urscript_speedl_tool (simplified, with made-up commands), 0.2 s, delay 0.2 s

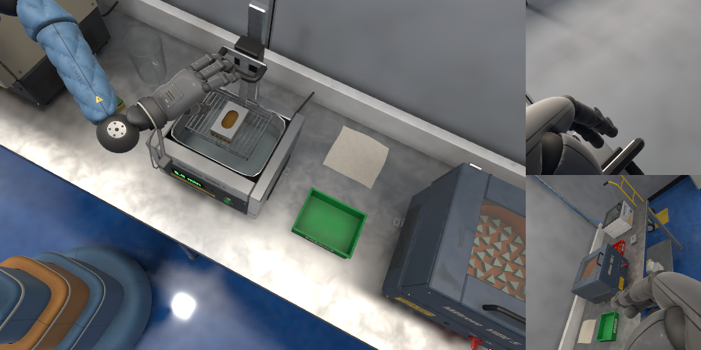R -338 299 -295, 24 21 95, 89 35 -30, 96, tips 17 -13 122, 29 106 124, 6 107 125, -18 107 121. L -46 571 428, 55 60 58, -53 79 -31, 89, tips 17 6 124, 28 -99 125, 6 -100 125, -17 -100 121. Camera 969, 8 92 38, 100 -8 0

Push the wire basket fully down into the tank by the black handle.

right: speedl(in_tool([0.000, 0.000, 0.000, 0.00, 0.00, 0.00]), a=5)
right: rq_move(0)
right: set_thumb([0.000, 0.000, 0.000])
right: set_index([0.000, 0.000, 0.000])
right: set_middle([0.000, 0.000, 0.000])
right: set_ring([0.000, 0.000, 0.000])
left: speedl(in_tool([-0.025, 0.011, 0.104, 0.02, 0.03, -0.14]), a=5)
left: rq_move(18)
left: set_thumb([0.000, 0.000, 0.000])
left: set_index([0.000, 0.000, 0.000])
left: set_middle([0.000, 0.000, 0.000])
left: set_ring([0.000, 0.000, 0.000])
